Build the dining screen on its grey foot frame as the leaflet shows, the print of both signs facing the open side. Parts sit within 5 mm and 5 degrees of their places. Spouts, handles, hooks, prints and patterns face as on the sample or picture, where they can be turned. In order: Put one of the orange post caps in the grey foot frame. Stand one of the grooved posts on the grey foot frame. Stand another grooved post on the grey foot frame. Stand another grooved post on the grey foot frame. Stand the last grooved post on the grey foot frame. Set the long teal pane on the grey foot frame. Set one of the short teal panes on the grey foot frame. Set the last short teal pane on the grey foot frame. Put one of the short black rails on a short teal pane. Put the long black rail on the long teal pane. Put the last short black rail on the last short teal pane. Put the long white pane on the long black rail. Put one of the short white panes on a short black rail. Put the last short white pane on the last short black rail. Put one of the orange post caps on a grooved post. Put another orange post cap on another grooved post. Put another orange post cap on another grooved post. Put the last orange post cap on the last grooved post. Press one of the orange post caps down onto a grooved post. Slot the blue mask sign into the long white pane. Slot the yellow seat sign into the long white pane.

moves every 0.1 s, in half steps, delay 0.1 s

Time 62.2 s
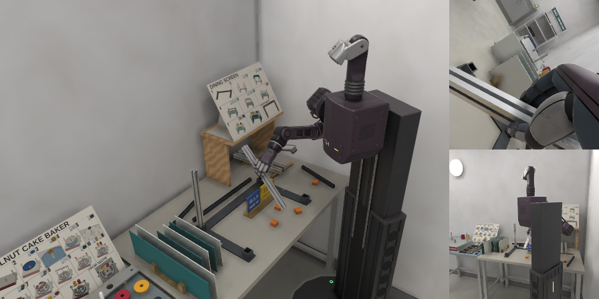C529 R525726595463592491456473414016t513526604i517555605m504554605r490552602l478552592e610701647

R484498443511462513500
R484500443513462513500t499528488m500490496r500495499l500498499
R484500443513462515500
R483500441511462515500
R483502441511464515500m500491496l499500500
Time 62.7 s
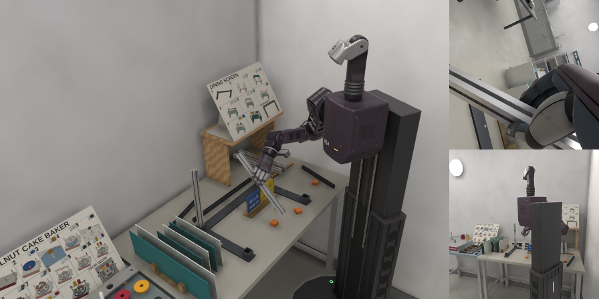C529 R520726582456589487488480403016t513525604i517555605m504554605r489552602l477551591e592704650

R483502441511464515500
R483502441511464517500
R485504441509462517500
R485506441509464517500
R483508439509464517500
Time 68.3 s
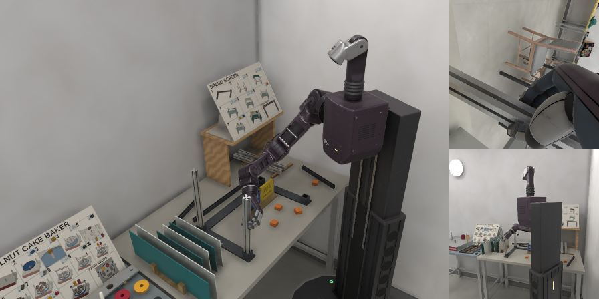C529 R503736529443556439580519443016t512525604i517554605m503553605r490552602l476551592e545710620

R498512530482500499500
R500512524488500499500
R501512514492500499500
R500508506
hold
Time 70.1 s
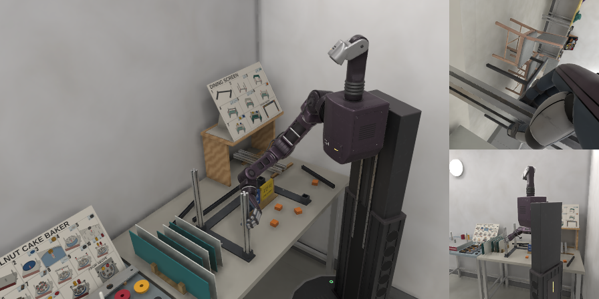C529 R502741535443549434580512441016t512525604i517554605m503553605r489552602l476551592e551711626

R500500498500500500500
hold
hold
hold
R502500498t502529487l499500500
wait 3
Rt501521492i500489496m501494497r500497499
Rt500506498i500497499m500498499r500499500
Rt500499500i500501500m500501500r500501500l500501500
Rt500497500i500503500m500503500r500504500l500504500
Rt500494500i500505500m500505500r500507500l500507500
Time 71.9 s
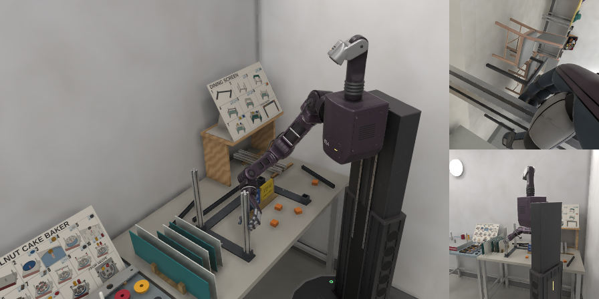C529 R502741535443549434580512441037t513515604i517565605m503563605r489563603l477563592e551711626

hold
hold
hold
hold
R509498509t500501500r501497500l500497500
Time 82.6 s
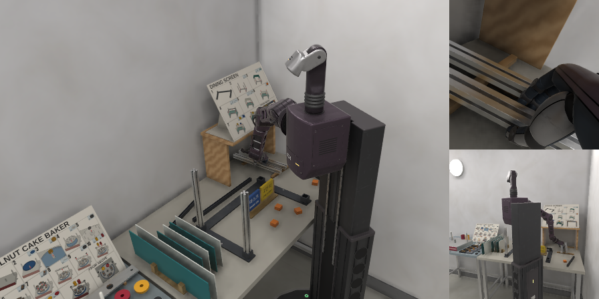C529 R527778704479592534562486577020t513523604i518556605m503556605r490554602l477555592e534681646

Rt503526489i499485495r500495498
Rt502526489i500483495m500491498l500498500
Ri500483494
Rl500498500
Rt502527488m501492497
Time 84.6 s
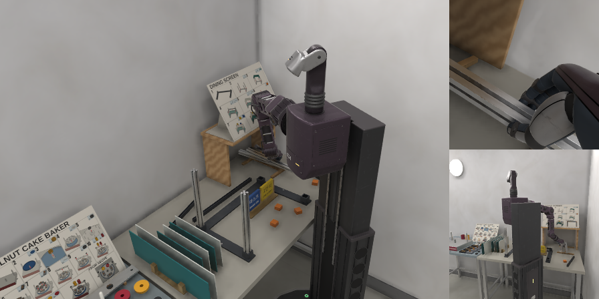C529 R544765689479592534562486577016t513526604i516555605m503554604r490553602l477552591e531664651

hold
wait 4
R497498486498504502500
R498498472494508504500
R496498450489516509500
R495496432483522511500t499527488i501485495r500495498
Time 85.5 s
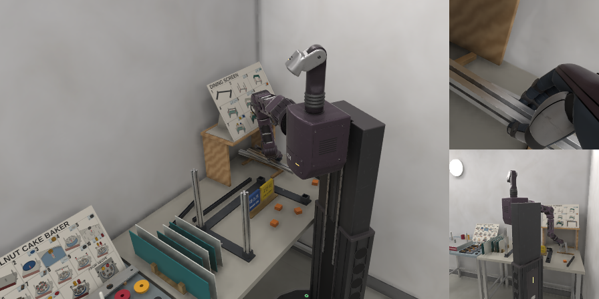C529 R543765686478592532565489575016t513526604i516555605m503554604r490553602l477552591e530663651

R492488422481528515500
R492480424479530516500
R495470430477532518500
R495462440477530518500
R496450452477530518500
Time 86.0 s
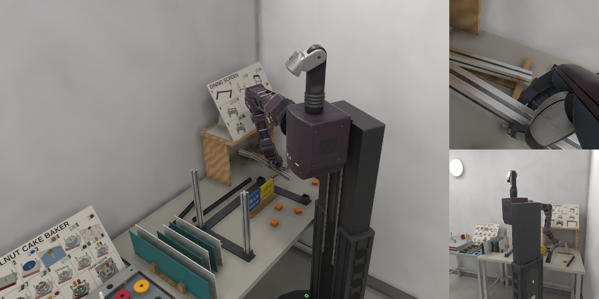C529 R542761669472593522581511557016t512526604i518554605m504554604r489553602l477552591e524656651

R497440464477530518500
R498426476475532518500
R499416484475532516500
R495412488477532516500
R489414489477532516500
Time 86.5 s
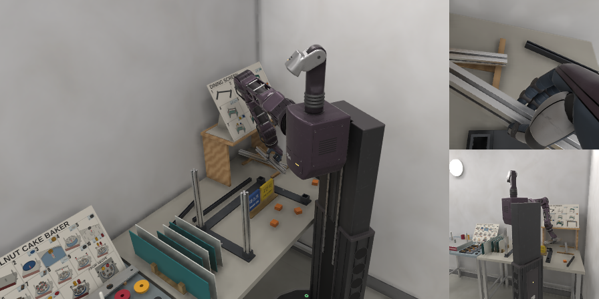C529 R540745662462592512590533530016t512526604i518554605m504554604r489553602l477552591e513638647

R481426483477532518500
R474434478477530518500
R464446469477530518500
R453452463477530518500
R443462456477532518500
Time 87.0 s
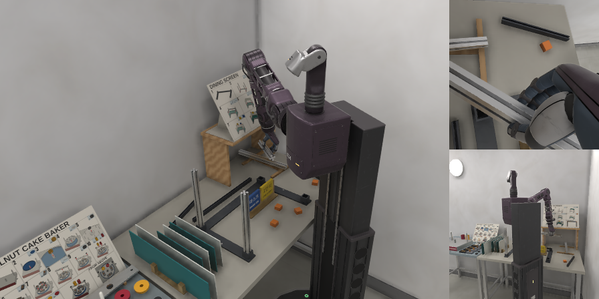C529 R534728656451587506587549498016t512526604i518554605m504554604r489553602l477552591e523615644

R434470451477532516500
R428476445477530518500
R424478444477530518500
R423480442477530518500
R425480441477530518500
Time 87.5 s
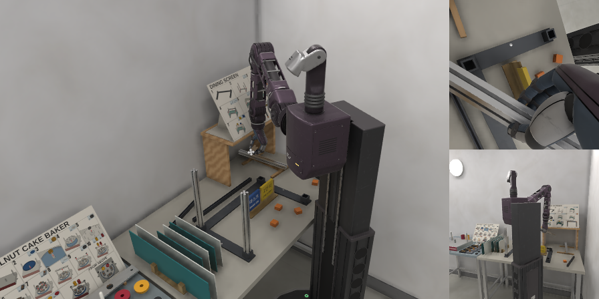C529 R517722645441581505575557466016t512526604i518554605m504554604r489553602l477552591e531607642

R423480442477530518500
R423480442477532518500
R423482442477532518500
R425482441477530520500
R425480441477530520500
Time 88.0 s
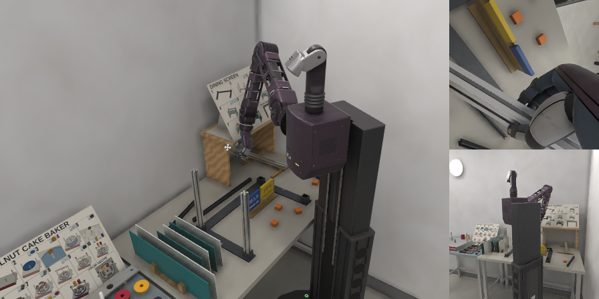C529 R498717631431572507554557438016t512526604i518554605m504554604r489553602l477552591e535607643

R425480441477530518500
R425480441477532518500
R425482441477530518500
R423480440477530518500
R425482440479530518500
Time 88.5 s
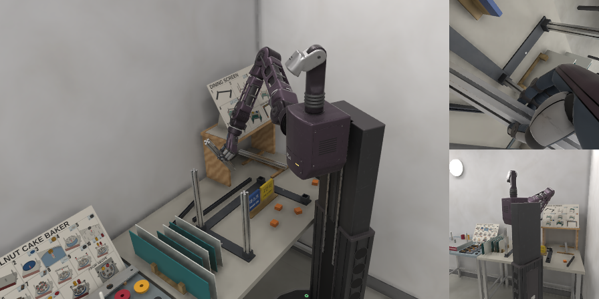C529 R479712618424563513526549417016t513526604i518554605m504554604r489553602l477552591e538615648

R425480440479530518500
R425480441477530518500
R427482443479530518500
R434484449481526515500
R451488460487520513500
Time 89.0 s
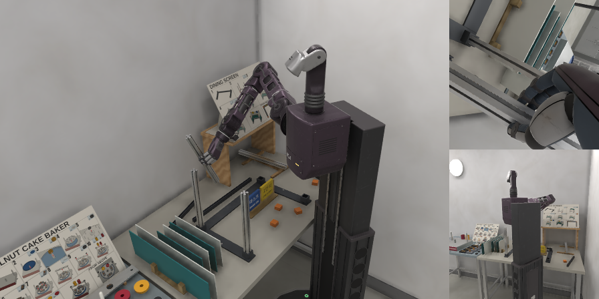C529 R461707605420555523497535406016t513526604i518554605m504554604r489553602l477552591e535633653

R470490474491512509500
R485494485
R496496494498502502500
hold
hold
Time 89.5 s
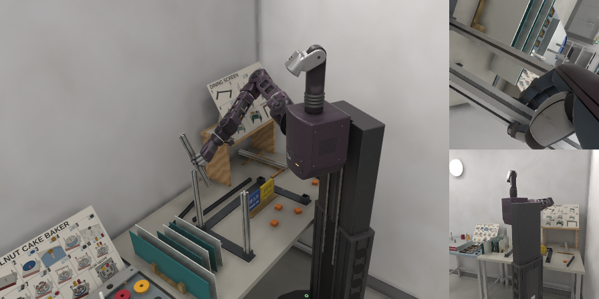C529 R455706601419553526488529405016t513526604i518554605m504554604r489553602l477552591e530640653

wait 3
R502500498
hold
hold
R502498496
hold
hold
Ri499486495r502495499l501498500 B497501498
B491505490
B481511478
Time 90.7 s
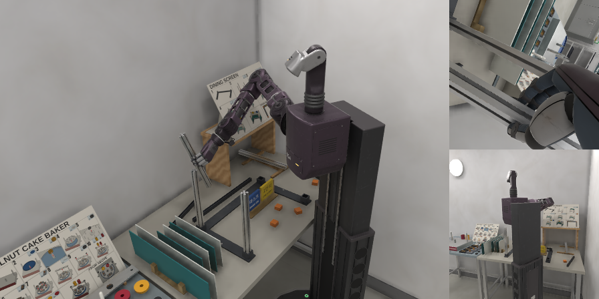C529 R455706601419552526488529405016t513526604i518554605m504554604r489554602l477552591e531641653

B471518467
B461524457
R512494497 B454529449
B449533442
B446535437
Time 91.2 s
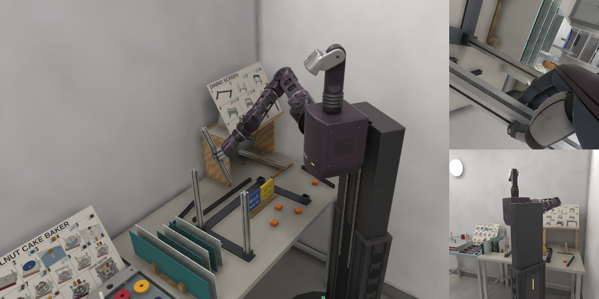C529 R482706611423553537476529407016t513526604i518554605m504554604r491554603l477552591e564640653

B443537434
B443537435
B444536436
B449533440
B453530445
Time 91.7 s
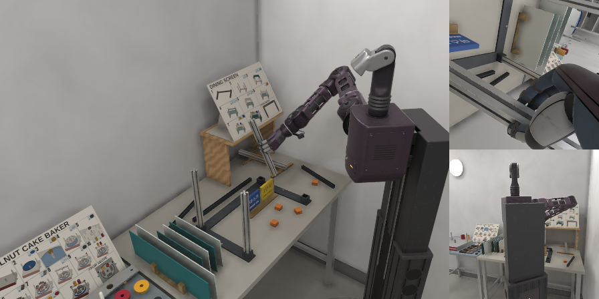C529 R534705620433552553455529415016t513526604i518554605m504554604r491554603l477552591e622640642

B460526454
Rt501528488i499486496l500498499 B468520464
B478514475
B488507486
hold
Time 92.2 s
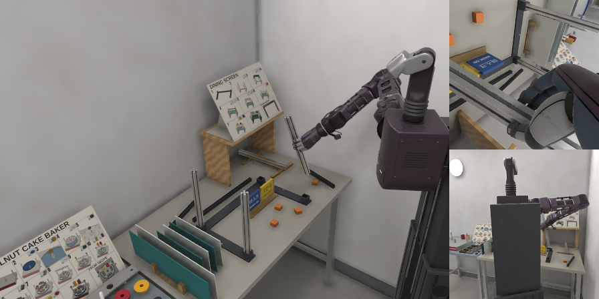C529 R568705619443552563442529424016t513526604i518555605m504554604r491553603l477551591e659641627

hold
hold
hold
hold
hold
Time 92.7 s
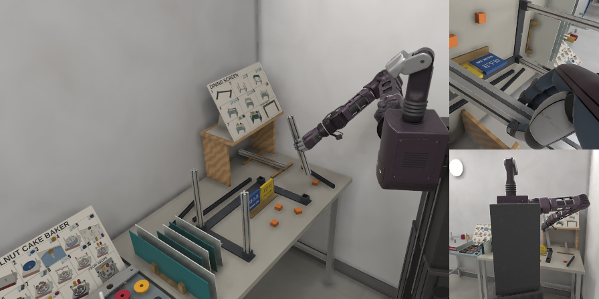C529 R569706620443553563442529424016t514526604i518555605m504554604r491553603l477551591e660640627

hold
hold
R498512498
R500530496
R500560496
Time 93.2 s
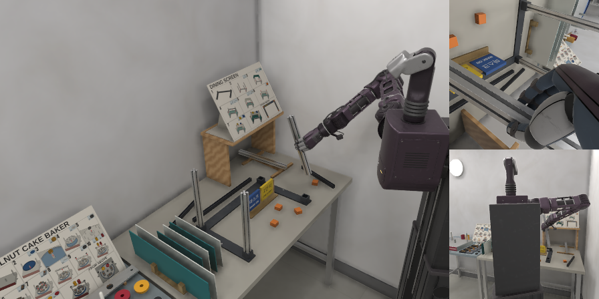C529 R569706619443552563442529424016t514526604i518555605m504554604r491553603l477551591e660641627

R500586496502498500500
R500602498
R500602498
R500578496
R500550496t499527488i499485495m500493498
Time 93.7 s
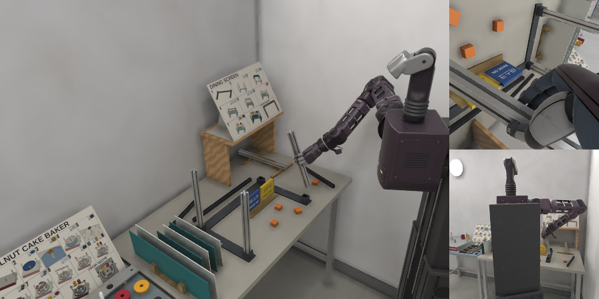C529 R569727619443552564442529424016t514526604i518555605m504554604r491553603l477551591e651650629

R502522496
hold
hold
hold
R498498498
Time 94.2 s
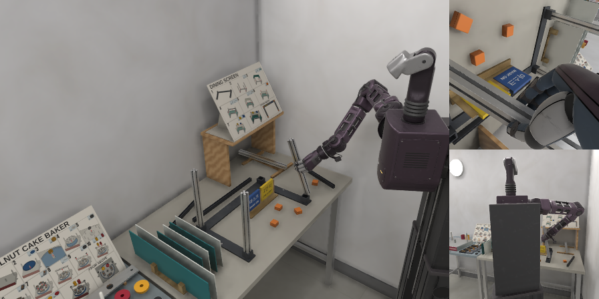C529 R569733619443552563442529424016t513526604i517555605m503554605r491553603l477551591e647653630

R498500498500500498500
R498504496
R498506496498500496500
R498508496
R498506496
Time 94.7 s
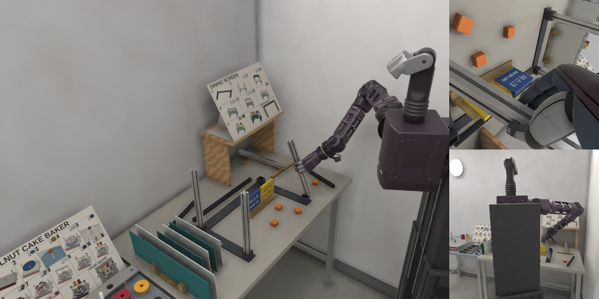C529 R569735619444554563443530424016t513526604i517555605m503554605r491553603l477551591e646654630

R500508496
R500508498
R500508498
R500506498t498527487r500496499
R500498498
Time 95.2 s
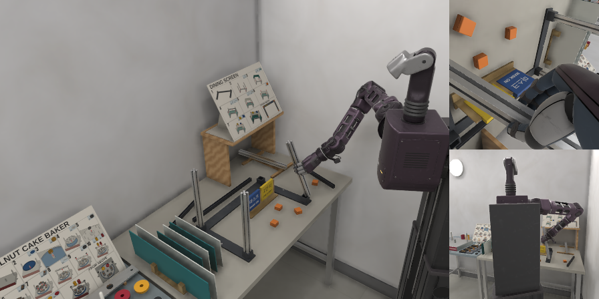C529 R569736619444554563443530423016t513526604i517555605m503554605r491553603l477551591e645655630

hold
hold
hold
hold
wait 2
R500496498
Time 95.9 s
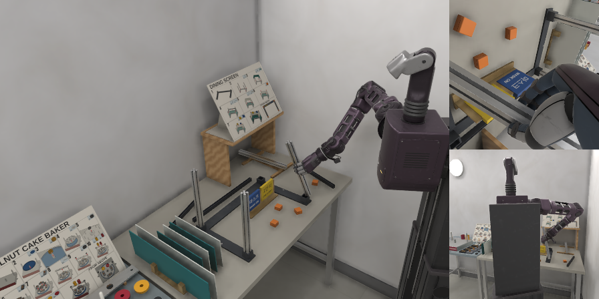C529 R569736619444554563443530423016t512526604i517555605m503554605r490553603l477552591e645655630

R492496497r500495498
R484498495
R480500496
R482500497502500502500
R498500498501500508500
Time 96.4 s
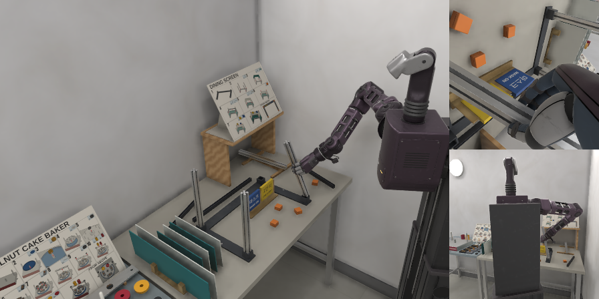C529 R566736619444554563443530423016t512526604i517555605m503554605r490553602l477552591e643655630

R514500499499500516500
R528500500500500520500
R532502500500500522500
R532504500500500522500
R532508502498500522500
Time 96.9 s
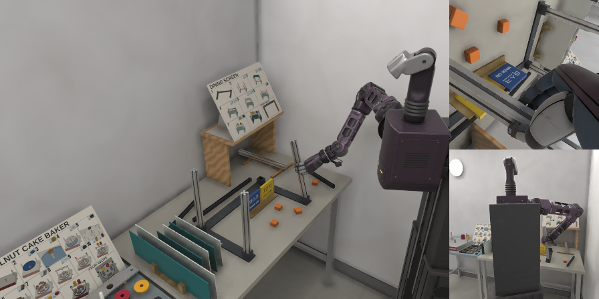C529 R570736619437545563439521424016t512526604i517555605m503555605r490553602l477552591e645656630

R532510500498500520500
R532514500499500518500t502526488i500485494
R524514498499500512500
R516512499501500508500
R508506497
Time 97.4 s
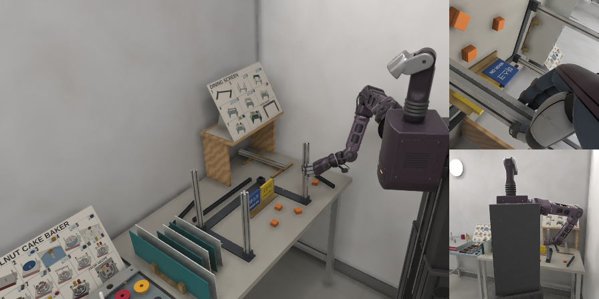C529 R577739619431537562437511423016t511526603i518555605m503555605r490553602l477551591e645659630

R504504498500500500500
R500500498t503526488m501491496
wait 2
R500500498
R498504498
R498508496502502498500
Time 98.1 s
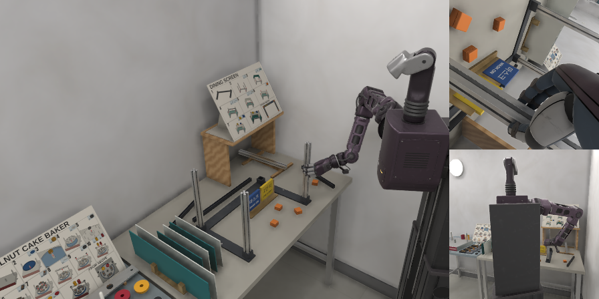C529 R578740619431536562436510423016t512526603i518555605m504555605r490553602l477551591e645659629

R498512496502504498500
R498516496502504496500
R500500500500500498500
Rt504527488i499486495m500493497r500496499
hold
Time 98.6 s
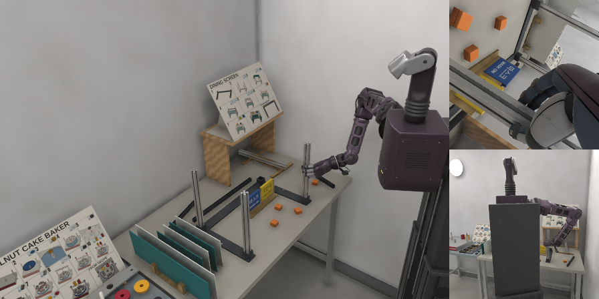C529 R578740619432535564435511425016t511526603i518554605m504554604r490553602l477551591e644660629

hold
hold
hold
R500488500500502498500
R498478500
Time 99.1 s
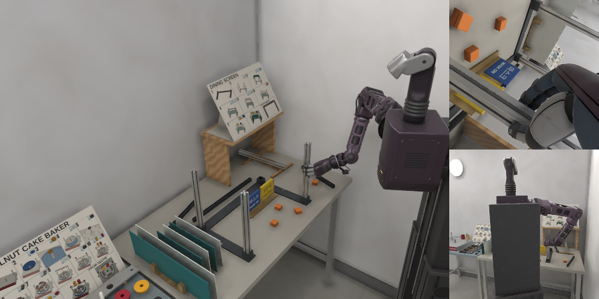C529 R578740619432536564436511424016t512526603i517555605m504554604r490553602l477551591e644660629

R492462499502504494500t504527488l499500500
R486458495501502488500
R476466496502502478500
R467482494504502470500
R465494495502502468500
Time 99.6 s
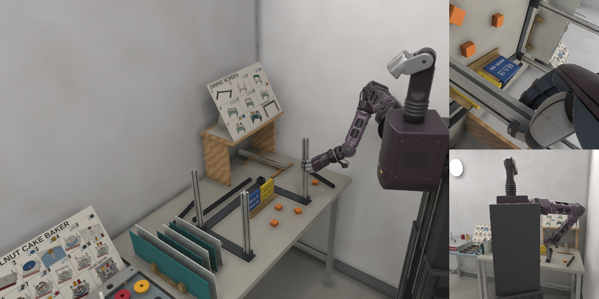C529 R576733619436541565435518426016t513526603i517555605m504554604r490552602l476551591e649654630

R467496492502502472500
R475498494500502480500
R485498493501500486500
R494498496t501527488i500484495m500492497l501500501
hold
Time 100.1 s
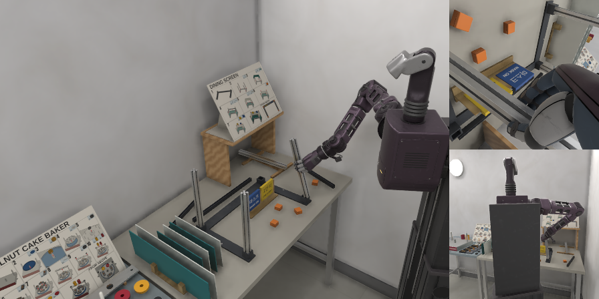C529 R569733619447552567439532427016t514526603i517555605m504554604r490552602l476551591e646654630

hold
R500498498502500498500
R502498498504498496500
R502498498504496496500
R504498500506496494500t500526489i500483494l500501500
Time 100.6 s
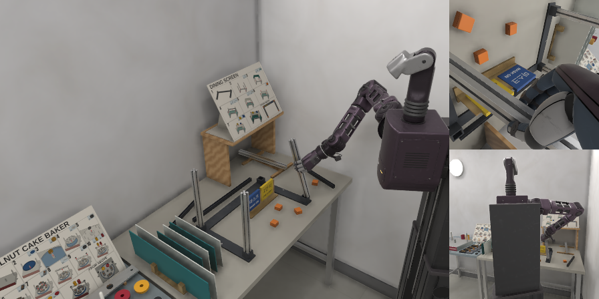C529 R569733619448553567441534427016t514527603i517556605m503554604r490552602l477551592e646653630

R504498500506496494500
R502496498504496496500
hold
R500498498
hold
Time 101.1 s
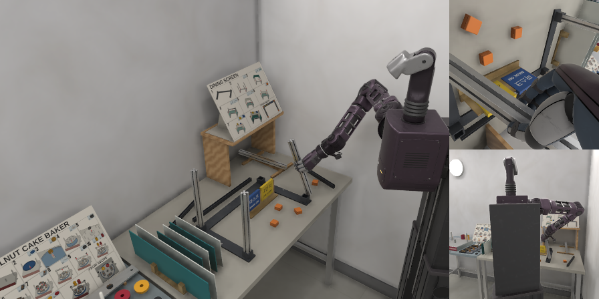C529 R570732619448553567444538426016t513527604i517556605m503555605r490552602l477552592e647653630

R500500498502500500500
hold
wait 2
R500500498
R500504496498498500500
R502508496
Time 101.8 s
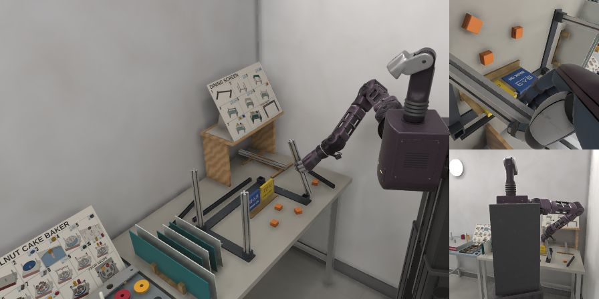C529 R570733619448552567444539426016t513527604i517556605m503555605r490552602l477552592e647653630

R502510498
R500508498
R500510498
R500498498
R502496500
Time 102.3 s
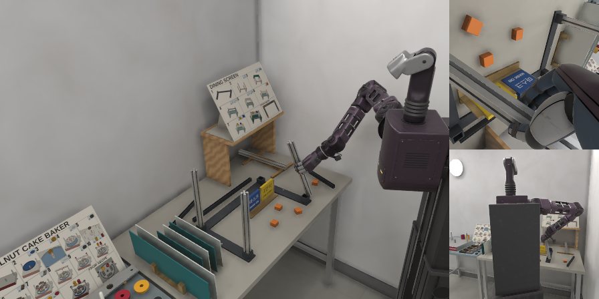C529 R570734618447552566445538426016t512526604i517555605m503554604r490553602l477552592e646654630

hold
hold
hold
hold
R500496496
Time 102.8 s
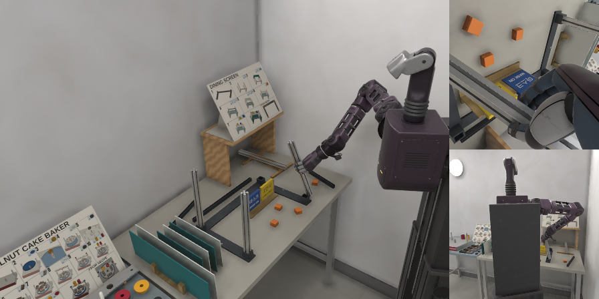C529 R570734619447553566445538426016t512526604i517555605m503555605r490553602l477552592e646653630

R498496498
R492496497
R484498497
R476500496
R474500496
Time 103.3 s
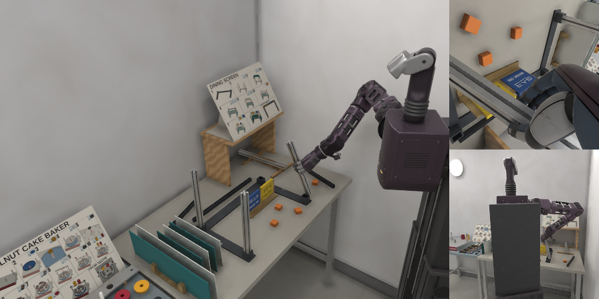C529 R568733619447553566445538426016t512526604i517555605m503555605r490553602l477552592e646654630

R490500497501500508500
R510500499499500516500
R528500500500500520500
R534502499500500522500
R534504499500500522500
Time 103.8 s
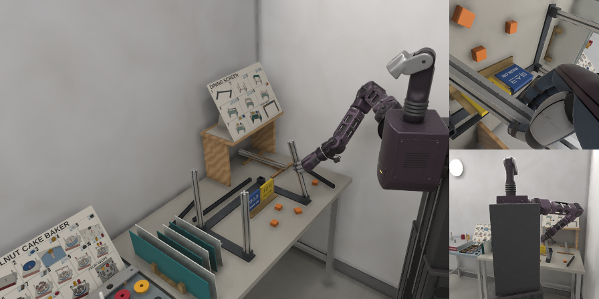C529 R569734619442547566441532426016t512526604i517555605m503555605r490553602l477552592e645655630

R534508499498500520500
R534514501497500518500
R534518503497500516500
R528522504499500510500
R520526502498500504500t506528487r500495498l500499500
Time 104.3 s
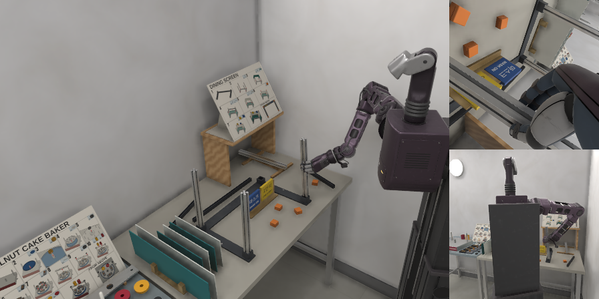C529 R575734619435538566437521425016t510526604i516555605m503555605r490553602l477552592e648655630

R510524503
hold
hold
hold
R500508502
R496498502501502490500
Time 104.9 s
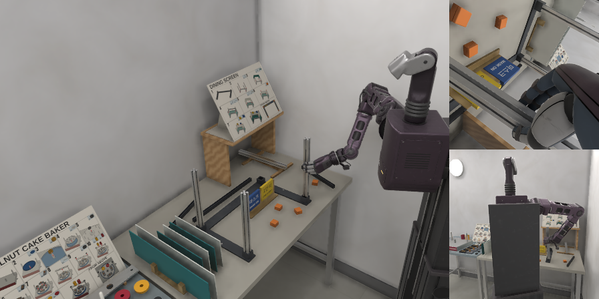C529 R578735619433535566436518425017t506526603i516555605m503555605r489553602l477551592e647656630

R482498501500504480500
R468498500500508470500
R460500497499508466500
R462500495499508466500
R469500494498506474500t505528487i500484494m500493497r501497499l500501500
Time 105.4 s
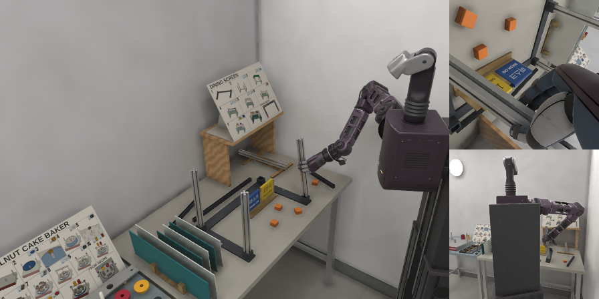C529 R573734619444547569437530428017t510526604i517555605m503554604r489552602l477551592e647654630

R479500494499504482500
hold
R496498496500500496500
hold
Rt503527488r500497499l500499500
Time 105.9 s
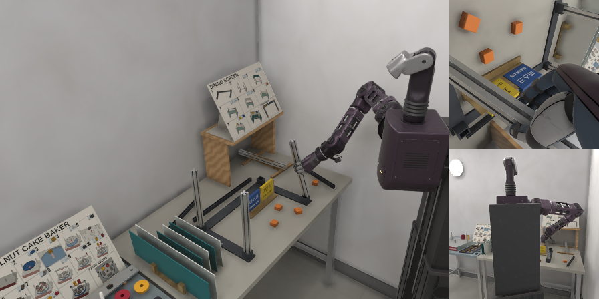C529 R569734619451553569439536430016t510526603i517556605m503555604r490553602l477552592e645655630

hold
R498498498500500498500
R494494496499500492500
R490492495499500488500
R491496493
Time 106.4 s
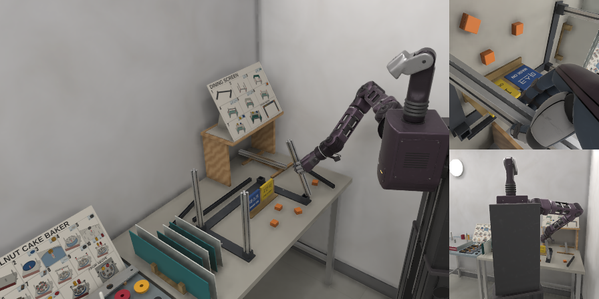C529 R569734619453555569440538429016t509527603i517556605m503555604r490553602l477551592e645655630

R498504496t502527488m501492497
R500508498
R500508498
R500508496
R500508496
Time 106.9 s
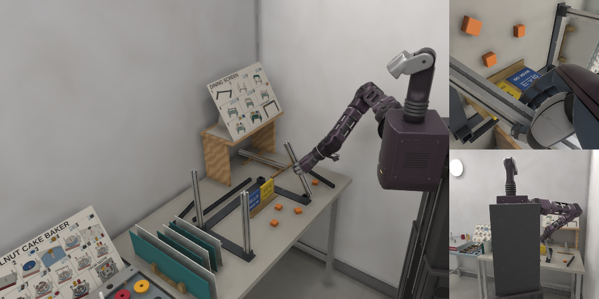C529 R568735619454556569441539429016t508526603i517556605m504555604r490554602l477552592e643656630

R500508498
R500498498
hold
hold
hold
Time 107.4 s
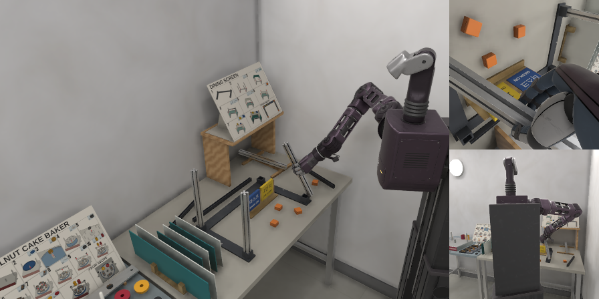C529 R568736618454556569441539429016t508526603i517555605m504555604r489554602l477552592e643656630

hold
Rt503527488l502499499
R500498498
R502498498
R502496498
